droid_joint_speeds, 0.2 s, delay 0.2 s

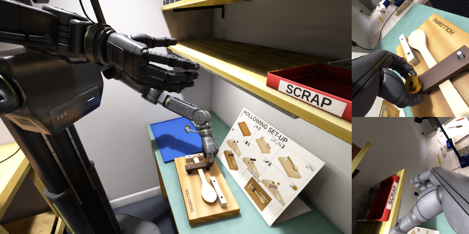R joints 143 40 -120 134 -134 69 22, 515 -80 646, 74 65 -16, 59 -75 -30, 81, tips 13 -10 103, 18 89 104, 3 90 105, -11 90 102, -24 88 86. L joints 18 40 -31 80 71 -53 -50, 491 253 102, -1 2 -100, -57 82 2, 30, tips 12 -16 105, 20 -59 105, 5 -59 106, -8 -36 47, -18 -35 43. Torso joints 921. Base. Camera 619 -371 703, -34 80 -49, 93 35 -8

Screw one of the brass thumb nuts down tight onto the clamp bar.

[0.00, 0.00, 0.00, 0.00, 0.00, 0.00, 0.00, 0.00, 0.000, 0.000, 0.000, 0.000, 0.000, 0.000, 0.000, 0.000, 0.000, 0.000, 0.000, 0.000, 0.000, 0.000, 0.000, -0.31, -0.91, 0.54, 0.28, -2.14, -0.78, 2.14, 0.63, 0.000, 0.000, 0.000, 0.000, 0.000, 0.000, 0.000, 0.000, 0.000, 0.000, 0.000, 0.000, 0.000, 0.000, 0.000, 0.000, 0.000, 0.000, 0.00]
